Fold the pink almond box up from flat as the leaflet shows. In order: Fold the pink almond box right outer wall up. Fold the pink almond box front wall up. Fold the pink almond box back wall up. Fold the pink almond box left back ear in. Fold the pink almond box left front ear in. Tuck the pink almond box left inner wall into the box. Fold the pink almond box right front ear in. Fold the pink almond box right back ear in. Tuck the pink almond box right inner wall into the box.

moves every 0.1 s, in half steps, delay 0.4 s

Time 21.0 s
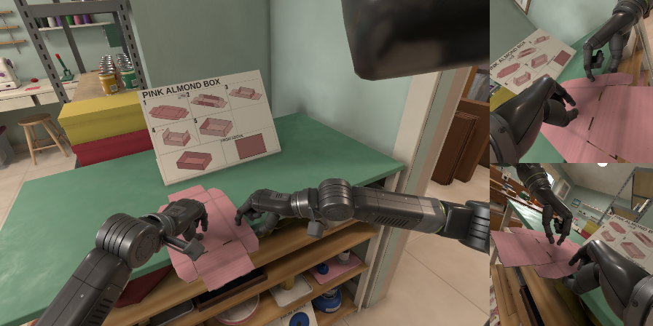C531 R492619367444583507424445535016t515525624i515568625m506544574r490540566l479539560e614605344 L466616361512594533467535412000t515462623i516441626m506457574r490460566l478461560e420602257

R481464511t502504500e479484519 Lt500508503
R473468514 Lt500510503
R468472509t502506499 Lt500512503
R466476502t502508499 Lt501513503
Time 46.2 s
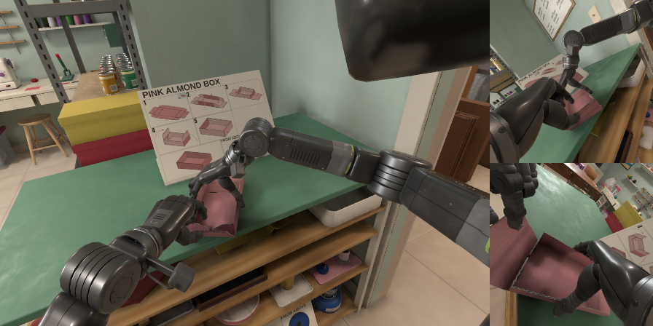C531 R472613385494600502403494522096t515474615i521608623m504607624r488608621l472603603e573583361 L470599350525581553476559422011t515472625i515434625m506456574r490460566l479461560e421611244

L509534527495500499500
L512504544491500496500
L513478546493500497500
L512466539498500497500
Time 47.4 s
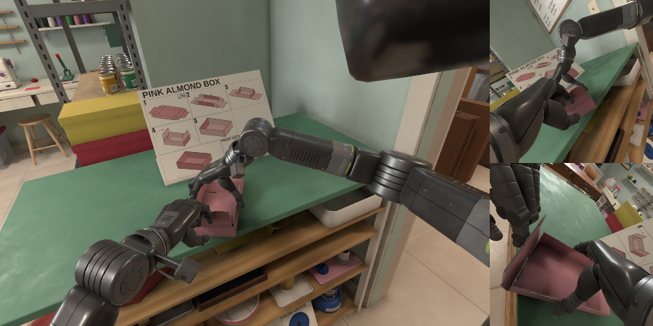C531 R472613385494600502403493522096t515474615i521608623m504607624r488608622l472603603e573583361 L472604354530584546478553418012t515472625i515434625m506456574r490460566l479461560e423613247

L507524516465494504500i500496501
L507524508464494503500
L507524503463494504500i500497501
L505522501464494505500t500497500
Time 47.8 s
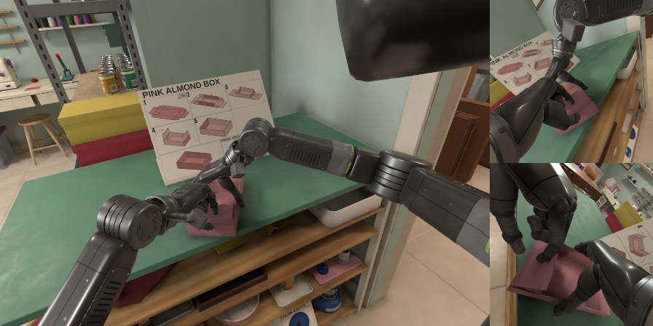C531 R472613385494600502403493522096t515474615i520608623m504607624r488608622l472603603e573583361 L474605362528592529478536409011t515472625i515437624m506457574r490460566l479461560e425605263

L504522500465496507500t500494500i499500500
L503520501466498506500i500501500
L502512499479500503500t500495500
L500506496t500495500
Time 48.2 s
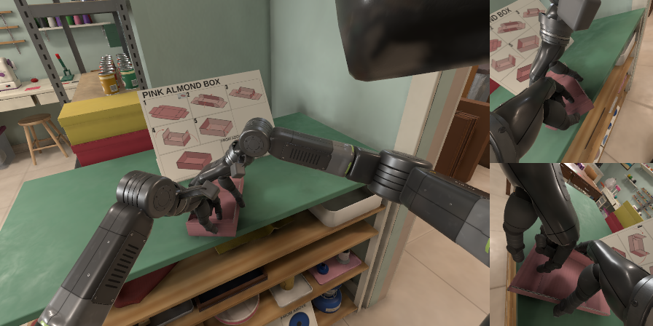C531 R472613385494600502403493522096t515474615i521608623m504607624r488608622l472603603e573583361 L475611364525597501482506402013t515472625i515432626m506457574r490460566l479461560e429599273

Lt501487496i502515496m500500499r500500499l500500499
L500500496t503475489i505529489m500500497r500500497l500500497
L501498497t505465481i507538481l501500497
L502496496m500500497r500500497
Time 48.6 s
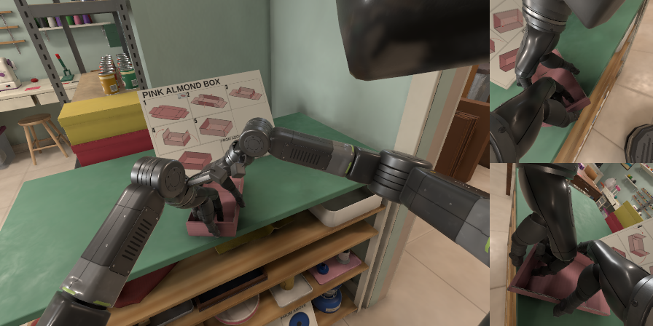C531 R472613385494600502403493522096t515474615i521608623m504607624r488608621l472603603e573583361 L476615363522596482483485403007t515467625i515432626m506457574r490460566l479461560e433593280

L502494496t503466481i497527485m500500497r500500497l501499498
L501492497t505465480i502519490m500500497l501499498
Lm500500497r500500497l500500498
L499490498t507466480m500500497r500500497l500500498
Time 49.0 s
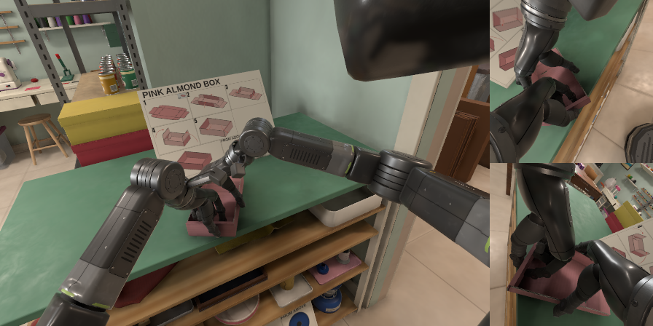C531 R472613385494600502403493522096t515474615i521608623m504607624r488608621l472603603e573583361 L476615363521596482483485402000t516463624i521447622m506456571r490459563l479461557e433594280

Lm500500497l500500498
hold
Lt508467481m500500497r500499498l500499498
hold
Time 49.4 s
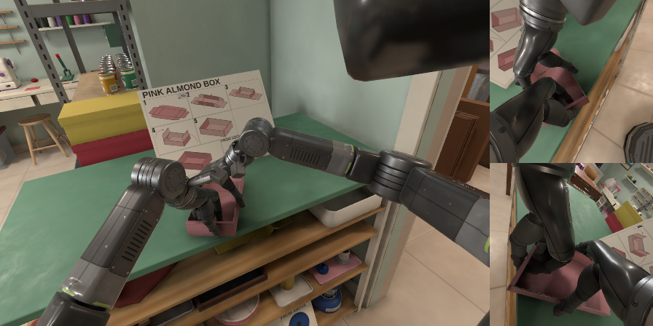C531 R472613385494600502403493522096t515474615i521608623m504607624r488608621l472603603e573583361 L476615362521596481483485403000t514461623i517446622m506454569r490460560l479460555e433594280

Lt507471485i503518491m500500498
L499498498506500499500t506479490i502510496m500501498r500499499l500499499
L498502497511500496500t505486494i499503499
L500504496513500495500t504490496i498500500m500501498r499499499
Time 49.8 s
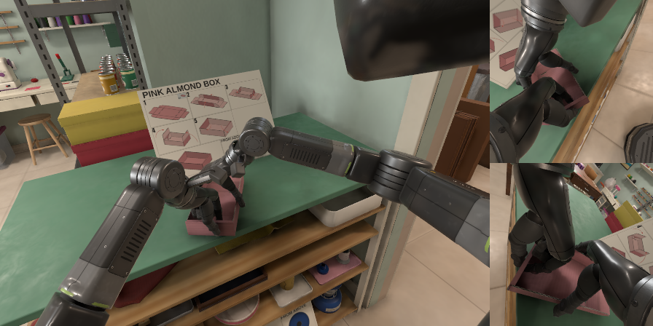C531 R472613385494600502403493522096t515475615i520608623m504607624r487608621l472603603e573583361 L476615362522596482483486402000t514461623i517446622m506454566r490459557l478459552e433593280

Rt501501500i501497501r500497501l500499501 L500506496514500496500t504494498i498498501r499499499
L501506497512500497500t503496499i499497501
L501508497508500498500t502498499i499496501r500499500
L501510497t499499500i500499500m500501501
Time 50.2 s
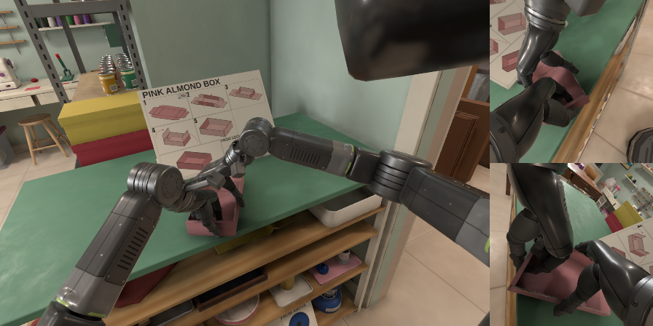C531 R473613385494600502403493522096t514475615i520608623m504607624r487608621l472603603e573583361 L476615362523596486483490402000t515461623i518444623m506454564r490458556l478458551e432595278

Ri500498501 L501510497t499500500i500499500m500501502r500500501l501501501
L501510497500500500500i500499500m500501503r500501502l501501502
Lt499498500i500500501m500501504r500501503l501501502
L500512496m500501505l500500502
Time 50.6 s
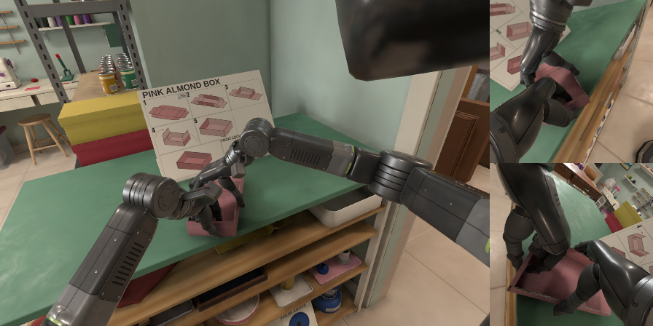C531 R473613385493600502403493522096t515475615i521608623m504607624r487608622l472602604e573583361 L476616362525597496483500401000t517462623i516440624m506454562r490457556l478458551e430599274

Lt499498500m500500502
L501512497t499501500i500499500m500500502r500500502l500500502
L501510497t499507500i499495500m500501508r500503504l501502503
Lt499510500i499493500m500501506r500502507l500501503
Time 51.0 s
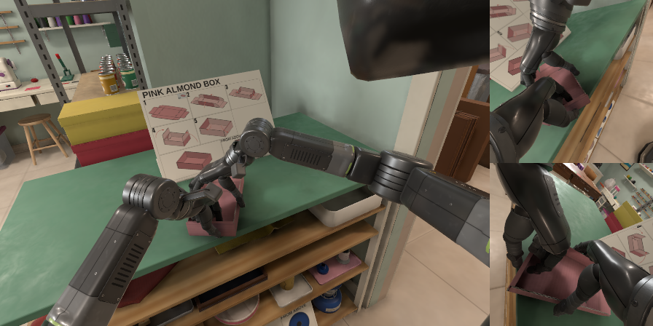C531 R473613385493600502403493522096t515475615i521609623m504607624r487608622l472602604e573583361 L476616362525597497483501402001t516463624i516439625m506455563r490458558l479459553e430599274

L500506496m500501510r500501507
L501498495m499500510r500499505l500500502
L502486496m499499509r500499505
L502466499m499498507l501500502
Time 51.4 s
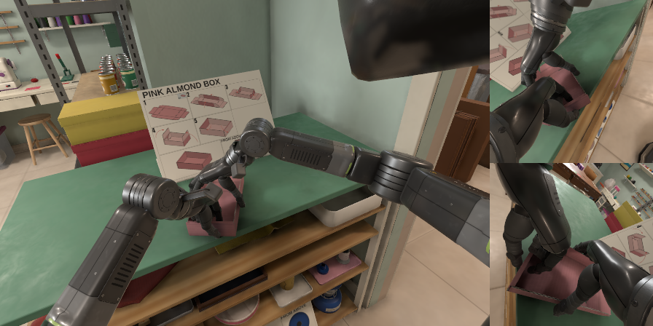C531 R473613385493600502403493522096t515475615i521609623m504607624r487608622l472602604e573583361 L476615363525597497483501402005t515467624i516437625m507456565r490460560l479460555e430599274

R501504495500500500500l500501500 L500446496500500500500r500500501e493468511
L500438481511504503500m500500499r500500499
L499448468522506506500l500501501
L498468473516504504500
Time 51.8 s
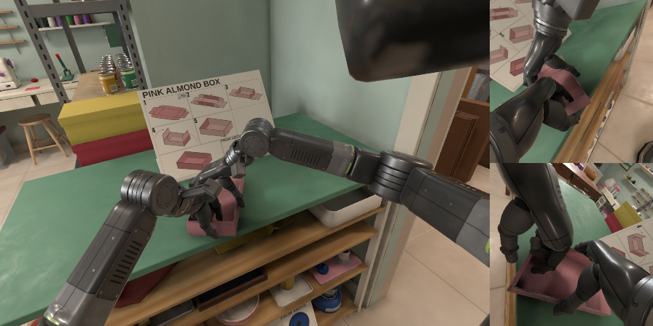C531 R472613385493600502403493522096t515475615i521608623m504607624r487607622l472602604e573583361 L476613362525597496483500401013t515473624i515432625m506457575r490460567l478461558e430598274

Rr501497501 L500490488505502501500
L502498499
hold
R501502497 L498496492503500501500t500499500i500502500
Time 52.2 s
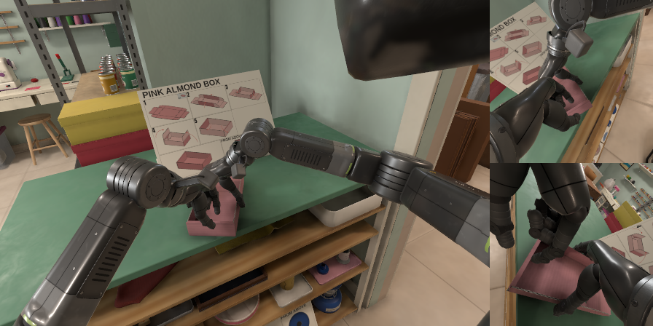C531 R473613385493600502403493522096t515475615i521609623m504607624r487608622l472603603e573583361 L476602359523597503480508402014t515473624i515432625m506456575r490460567l479461559e427594273

R501498497 L480492466514502503500t500493500i500507500
R501492497500504500500 L459488436524506505500t500497500i500503500m500500499
R501488497500530500500 L448490421527506507500t501485496i502515495m500500497r500500498l500499498
R503488498500558500500t499503502i500495502m500498501r500498500l500498501 L445492419527506507500t500499500i500503500m500500499r500500499l501500500
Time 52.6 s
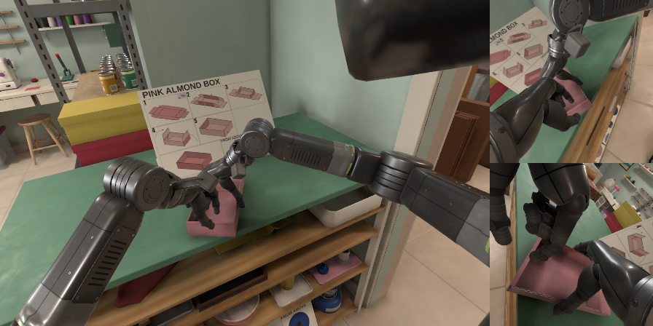C531 R473613385493600502403493522096t515475615i521608623m504607624r488607622l472603603e573583361 L475601358522597506480510403014t515473624i515433625m506456575r490460566l478461560e426594272

R506492499500578500500 L445496423527506507500t500499501i500501501m500500501
R506496499500590500500 L446502432527506507500r500500501
R505496497500598500500t499504502 L453506444522506506500t500501500i500501500m500500501
R505496497500600500500t499505502i500494502m500498500e428492489 L465506460515504502500t501485495i502516494m500500498r500500499l500499499
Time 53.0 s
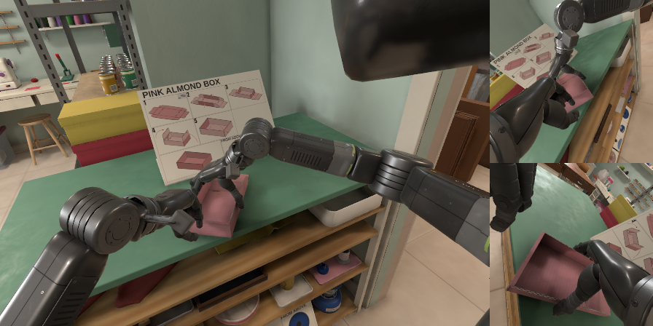C531 R473612385494600502405493531096t516475615i521608623m504607624r488607622l472603603e574583362 L468599348519596520476524406004t515467623i516439624m506456574r490460566l478461559e418599257

R505498497500600500500t498506503i500493503 L481502479508502502500t500499500i500501500m501500500r499500500l500499500
R507498496502600499500 L494500494t500495499i500503499m500500499r500500499
R508500493499600498500t499506503i499491503m500497501r500497501e403474474 Lt501495499i501503499m500500497r500500497l500500497
R506500490499602498500e405442473 Lt500503501i500496501m499500501r500500501l500500501
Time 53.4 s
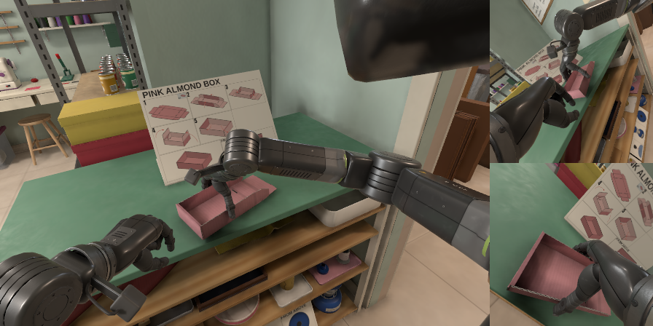C531 R474611385496600506452493587096t516475616i521609623m504606625r488607621l472601604e568583361 L455599332515591539470542414002t515466624i516442625m506456574r490460566l479461559e412602232

R504498491498600497500t500507503i499492503m500495501r500496501e409412468 Lt500499500i500500501m500500501r500500501l500500501
R506500490499600498500e409402456 Lt500505502i499495502m500500502
R508504493500592500500e414428446 Lt500503501m500500501
R504510495500576500500t499506502i500492503m500496501r500496501e419466439
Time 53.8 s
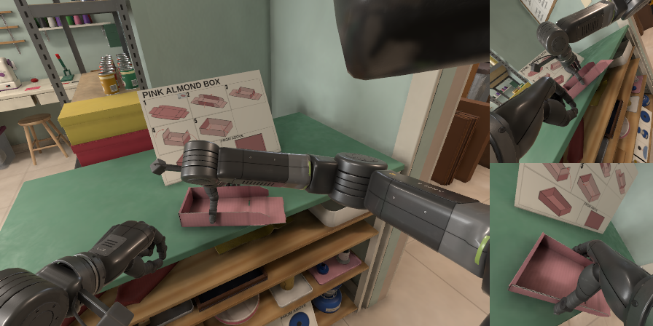C531 R475611384501600506525494597096t515477617i521608623m504605625r488607621l472601604e549580356 L453600331515590541469544415000t516460623i517447623m506456572r490460564l479460558e412601227

R502508496498546501500t499502500i500497501m500498500r500498501e446490456
Rt501499500i499500500m500499500r500499500
R503508498498502501500t501498500i499500500m500501500r499500500l500501499
Rt501497499i500502499m500502499r500501499l500503498
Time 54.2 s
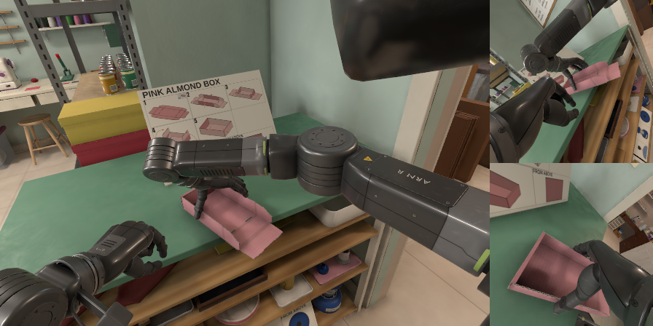C531 R476612383506600505582492557096t515478617i521608623m504606625r488608621l472601604e531562348 L453600331515590541469543415000t515464624i516443625m506456574r490460566l479461559e412601227

Rt501497499i500502499m500502499r500502499l500504498
Rt501495496i500508495m500506496r500504497l500507496
Rt500491491i500517486m500514491r500515489l499515489
Rt499491489i499522480m500516488r500519486l498516486
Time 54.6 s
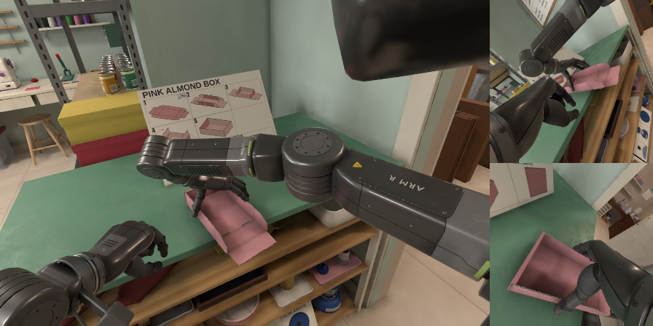C531 R476612383507600504588492546096t515476617i521610623m504607625r488609621l472601604e524560342 L454600331515590541469543415000t515464624i516442625m506456575r490460566l479460559e412601227

Rt500494492i500515486l498513488
Rt501497496i500506494m500510492r499508493
Rt502499499i500499501l499504495
Rt501499500i500498502l499504495
